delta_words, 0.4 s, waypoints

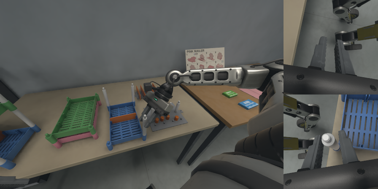R 12 328 245, -53 76 -37, -57 0 82, 28. L -294 314 40, 55 82 15, 26 0 -97, 16. Base. Head -30 37. Camera 469, 0 61 80, 100 0 0

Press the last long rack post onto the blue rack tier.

R right 45 up 28 away 56 tipaway 0 L right 0 tipaway 0 B500500500
